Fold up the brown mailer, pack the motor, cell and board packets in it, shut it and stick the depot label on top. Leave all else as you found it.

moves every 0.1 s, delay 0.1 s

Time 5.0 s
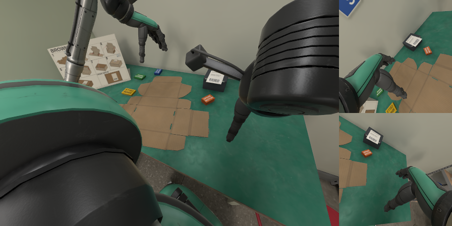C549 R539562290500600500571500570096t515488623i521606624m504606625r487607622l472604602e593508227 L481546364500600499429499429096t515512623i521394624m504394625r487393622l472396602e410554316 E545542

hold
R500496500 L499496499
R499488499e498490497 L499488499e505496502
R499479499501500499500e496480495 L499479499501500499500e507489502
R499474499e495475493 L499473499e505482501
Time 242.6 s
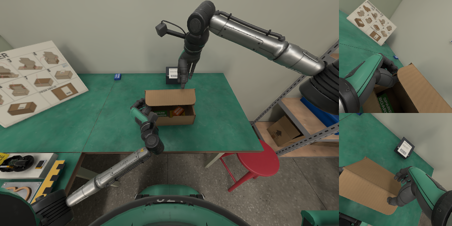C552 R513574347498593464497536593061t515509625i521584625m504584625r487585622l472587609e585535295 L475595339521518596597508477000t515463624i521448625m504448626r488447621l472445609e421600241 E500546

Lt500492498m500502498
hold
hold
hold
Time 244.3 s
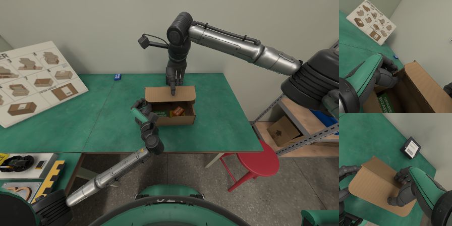C552 R505580344501594465497535593062t514508624i521584625m504585625r487585622l472587609e579536297 L476596339522519596597508476007t516466625i521444625m504445625r488443621l472441609e421600241 E500546

R495506496m500499501 L497497485t499514500i499483500m500485501r500485501l500484500
Rm500498501 L492494472t500509500m500488501l500487500e483496485
R499501498 L482491469501502500500i500496500m500492500r500493500
Rt501502500 L472491474500505501500
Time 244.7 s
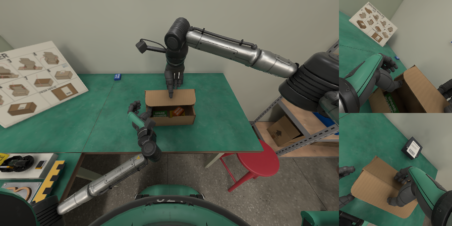C552 R503582343501594466497534594062t515508624i521584625m504585625r487585622l472587609e579537297 L473594331522519596597508476038t515480625i521426625m504428626r488427622l472424609e417600238 E500546

R499501499t500501500 L464493487500509505500r500499500
L463494499500513511500
Rm500497500 L473496506499517517500
L484498508499518521500e458452506
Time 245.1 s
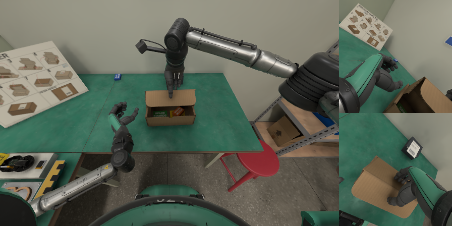C552 R503582343501594466497534594061t515509624i521584625m504585626r487585622l472587609e579537297 L459592327535522591590519461040t515481625i521426625m504426625r488425622l472423609e396587231 E500546

Rm501497500 L491499509500517523500e468457508
L495500509500517524500
L497500509499517524500
L497501508499517524500
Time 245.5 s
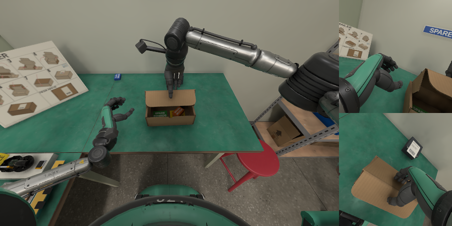C552 R503582343501594466497534594061t515509624i521584625m504585626r487585622l472587609e579537297 L456592330548537580565546440040t515481625i521426625m504426625r488425622l472423609e381568233 E500546

L498501508499517524500
Rm500497499 L499501508500517524500
L500501509500518524500
L501502509500519523500
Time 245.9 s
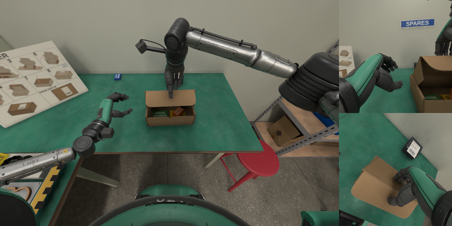C552 R503582343501594465497535594061t515509624i521584625m504584625r487585622l472587609e579537297 L456594334550555567527563427040t515481625i521426625m504426625r488425622l472423609e376555235 E500546

L502502508501519522500
L502503507502520522500
L504503506503521520500
Rt501501500m501498500 L507503505503522517500
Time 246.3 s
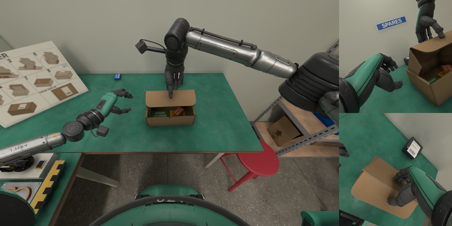C552 R503582343501594465497535594061t515509624i521584625m504584625r487585622l472587609e579537297 L457596337547570554483567428040t515481625i521426625m504426625r488425622l472423609e374549237 E500546

L512502503503519510500e506525498
L505504501501511506500e511541486
Rm500498501 L497506501500505504500e515544481
L496504501501505503500e517538485
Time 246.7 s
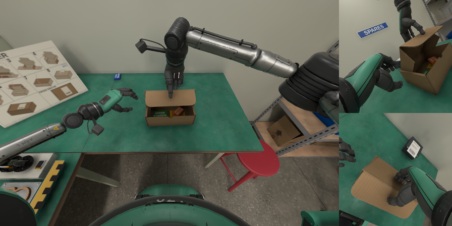C552 R503582342501594465497535594061t515509624i521584625m505584625r487585622l472587609e579537297 L459598337547576545458564436040t515481625i521426625m504426625r488425622l472423609e377558235 E500546

Rt500501500 L500501500502507503500e515529492
L502502500502507503500
L502502501501507503500
L503503501501509502500
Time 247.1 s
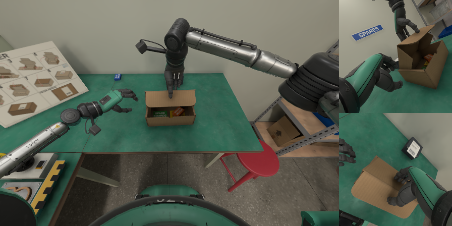C552 R503582343501594466497534594060t515509624i521584625m504584626r487585622l472587609e579538297 L459599338548577543449564442040t515481625i521426625m504426625r488425622l472423609e383571231 E500546

L505507500503517501500
L508512499505525499500
Rm500498499 L510513499505529496500
L510514498505529494500
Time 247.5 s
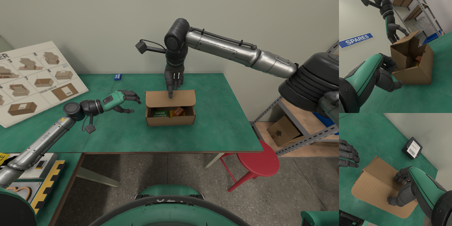C552 R503582343501594466497534594060t515509624i521584625m504584626r487585622l472587609e579537297 L462603338559575532435567463040t515481625i521426625m504426625r488425622l472423609e391581235 E500546

L510514498505529494500
Rm500499500 L510512498504525495500
L506506499502515497500
hold
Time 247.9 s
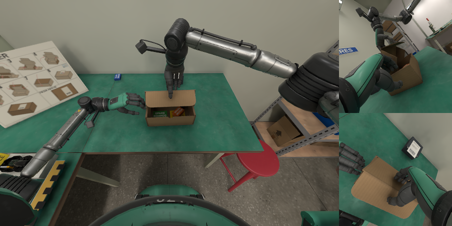C552 R503582343501594465497535594060t515509624i521584625m504584625r487585622l472587609e579538297 L467608336573567511433574494040t515481625i521426625m504426625r488425622l472423609e401587250 E500546

Rt499500500m499499500 L499500499
hold
L500502499
L503505498
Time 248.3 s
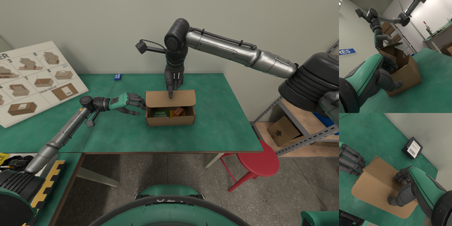C552 R503582343501594465497535594060t515509624i521584625m504584625r487585622l472587609e579538297 L467608336574567509433574495040t515481625i521426625m504426625r488425622l472423609e402587253 E500546

L505508497501499500500
L504509498
Rt501500500 L502508498
Rm501499500 L501509499500500501500
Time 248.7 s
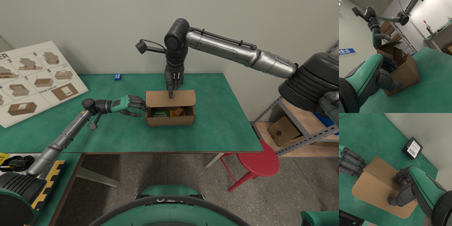C552 R503582343501594465497535594060t515509624i521584625m503584625r487585622l472587609e579538297 L468611335574566511434575495041t515481625i521425625m504425625r488425622l472423609e403588251 E500546

R500502500502500500500 L501510499
R501506500508500500500 L502509499i500503500
R501511500513500500500 Lm500505501
R501516499515500501500t500501500 Li500505500m500507501
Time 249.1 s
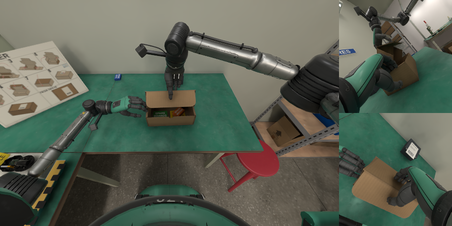C552 R503584343501596473497527596060t516509624i521584625m504583625r487585622l472587609e580538297 L468612335574566512434575496044t515481625i521422625m504421625r488425622l472423609e404588252 E500546

R501520499515500501500t499501500m500501500 Li500506500
R501522499515501501500 Li500506500m501508500
R501520500512501501500t499503500e507507496 Li500507500m501508500
R500513501507500501500t500505500 Li500507499m501509499
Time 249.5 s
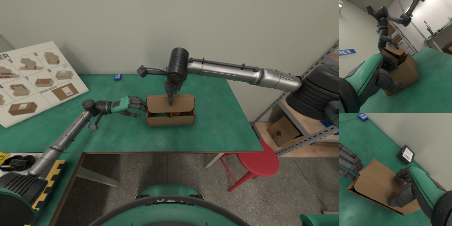C552 R503592343500600494497506600064t515505624i521584625m504584625r487585622l472587609e585542295 L468612336575565512435575496043t515481625i521423626m504422626r488425622l472423609e404588252 E500546

Rt500507500 Lm501509499
Lm501509499
Rt500509501 Li500507499m501510499
hold
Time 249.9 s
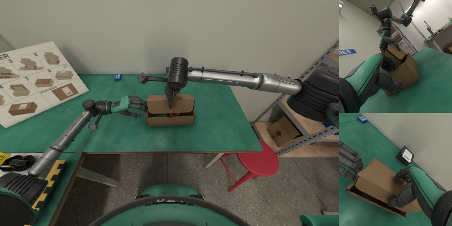C552 R503594343499600498497502600064t515505624i521584625m504584625r487585622l472587609e586543294 L468612336575565512435576496042t515481625i521425626m504423626r488425622l472423609e404588252 E500546

R502503502502500499500t501510501
R503510499506500499500 Lm501511499
R503516496510500500500t501510500 Li499507499m501511498
R503518494510500500500t500509500
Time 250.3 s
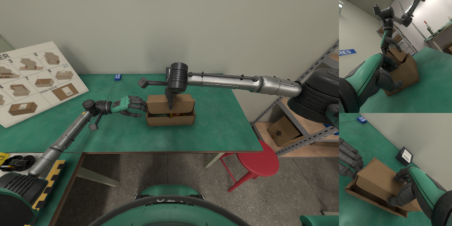C552 R503596342500600503496497600062t516508625i521584625m504584625r487585622l472587609e586543294 L468611336575565512435576496042t515481625i521425626m504423626r488425622l472423609e404588252 E500546

R503516493507500500500t499506500 Lm501512498
R502511496503500500500t499504500i500497500m500498501r500494500l500495500 Lm501512498
Rt499508499i500494500m499495500l500494500
R502505501499500500500t499511499i500492500
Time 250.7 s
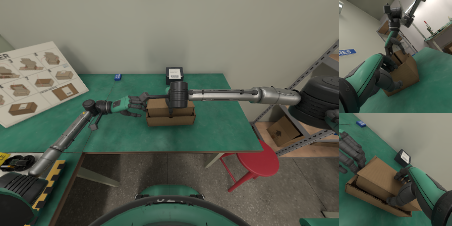C552 R503599339500599514496486599064t516507625i521585625m504587625r487582622l472583610e588547293 L468611336575565512435576496041t515481625i521425625m504424626r488425622l472423609e404588252 E500546

Rm500494500
Li500507498m501513497
Rt499509500i500494500
Rt499507500i500495500
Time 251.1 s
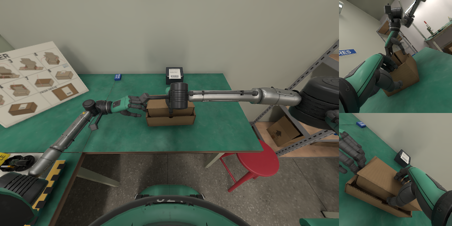C552 R503600339500599514496486599062t516509624i521584625m505587625r487580622l472581610e588547292 L469611336575565512435576496041t515481625i521426625m504424625r488425622l472423609e404588252 E500546

R503504500495501500500t499505500i500496500m499496500 L499508499m501513497
R505502496489501499500 L494503499i501507499
R507500491483501499500t499506500 L488496499i501506500m501514497e495498497
R506499489480500499500t499509500i500494500m500494500e500492502 L485491499
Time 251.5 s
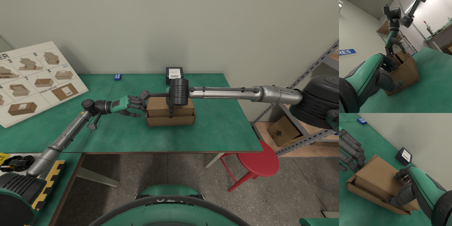C552 R504599337500600506496494600063t516509625i521585625m504588625r487580622l472581610e588546292 L467611335574566511434575495037t515481625i521428624m504431624r488425622l472423609e403588251 E500546

R503501489482500499500 L485484500i500498501m500495502
R501506491489500499500t500496500i500501500m500500501r500506500l500506500 L483479501i500495501m499489503
R500512494i500502500 L481476503i499495501m499490502
R500511497i500502500 L486482503
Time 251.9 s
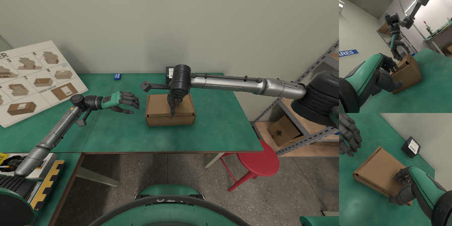C552 R505600333501599486496514599056t515513625i521584625m504584625r487582622l472584610e588544292 L460604335573567511433574495037t515481625i521428625m504429625r488425622l472423609e400585250 E500546

Lm500498500
L499499500i500499500
hold
R500500500 L500500500
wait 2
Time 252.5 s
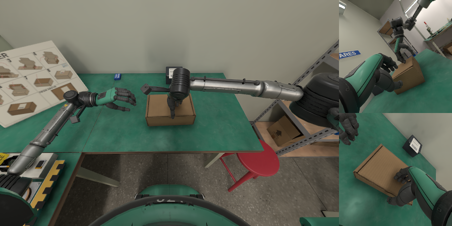C552 R505602332501599486496514599060t515510625i521585625m504585626r487585622l472587610e588545292 L457600336573567511433574495040t515481625i521426626m504426625r488425622l472423609e398583251 E500546

Rm501499500
Ri500499500
R500501500 L498495500
R499502499501500501500m500500499 L492486501501500499500
R499504498 L486479502
R499506498 L483477503
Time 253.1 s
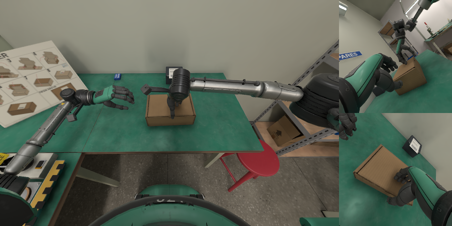C552 R505602332500599487496513599060t515509625i521584625m505584625r487585622l472587610e588545292 L455597336574567511433574496040t515481625i521426626m504426625r488425622l472423609e397582251 E500546

R499506498 L485481503
R500504499m500500501 L492490502
hold
hold
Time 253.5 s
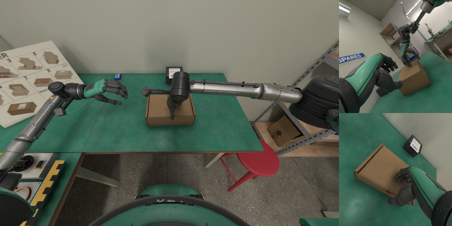C552 R505603332500599487497513599060t515509625i521585625m504584625r487585622l472587610e588546292 L450590337574567511433574496040t515481625i521426626m504426625r488425622l472423609e394579252 E500546

hold
Rm499500500
hold
L500501500
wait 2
Ri500498500
hold
R500500499t500501500i500497500m500498500r500498500l500499500
R502487500t500507500i500492500m500492500r500492500l500493500
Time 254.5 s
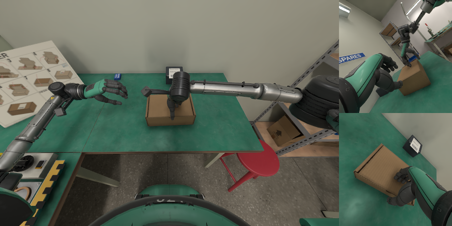C552 R505603332500599487496513599060t515509625i521585625m504584625r487585622l472587610e588546292 L450591337574567511433574496040t515481625i521426626m504426625r488425622l472423609e394579252 E500546

R504472503501500500500t500511500i500488500m500488500r500488500l500489500
R507471516508500500500t500511500i500493500m500493500r500490500l500490499
R508481531516501501500t500504500i500495500m500495500l500497500
R509493542521501501500t500503500i500497500l500498500e505497498
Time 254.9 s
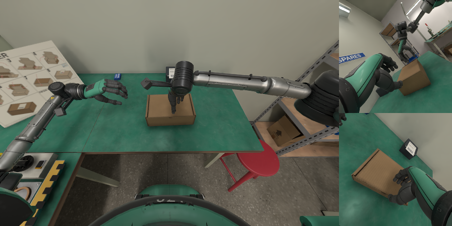C552 R507595335500600492496508600040t515519625i521574625m504574625r487574622l472576609e590543292 L450590337574567511433575496040t515481625i521426626m504426625r488425622l472423609e394579252 E500546

R509501546524501500500t500502499e503501498
R507505548524501500500t500501500l500499500e499507499
R505507548522501501500t500501500l500499500e496512500
R503512548520501501500e491515502
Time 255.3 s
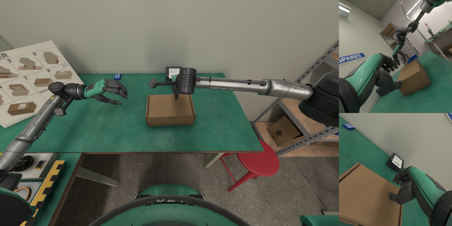C552 R510594355500597524498476597035t516522624i521571625m504572625r487572622l472574609e591544291 L450591337574567511433574496040t515481625i521426626m504426625r488425622l472423609e394579252 E500546

R502515548519501501500e486516504
R500517548518501501500e481517505
R499518548517501501500e476519505
R499518548517501501500e471520505
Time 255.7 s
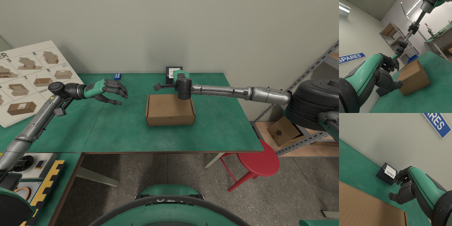C552 R512599377500587550499450587034t516522625i521571625m504572625r487572622l472574609e585550292 L450590337574567511433574496040t515481625i521426626m504426625r488425622l472423609e394579252 E500546

R499518545516501501500e468520504
R499512529511500501500
hold
R500500501
